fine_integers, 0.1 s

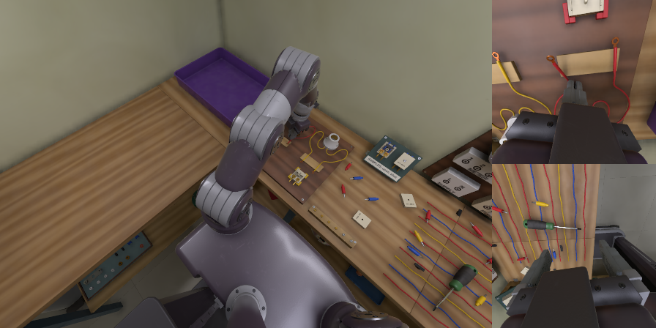R 347 -429 172, 1 0 -100, -99 -13 -1, 94. L 510 287 15, -3 1 -100, 30 95 0, 3. Base. Camera -13 45 736, 34 34 -88, 71 -70 0
34710,-42880,17190,-23561,20703,-155,9400,51013,28708,1499,-4765,-30742,-32,328,0,0,0

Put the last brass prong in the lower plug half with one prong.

34783,-42829,17194,-23561,20704,-149,9400,50850,28824,2592,-4749,-30748,-85,49,0,14,2
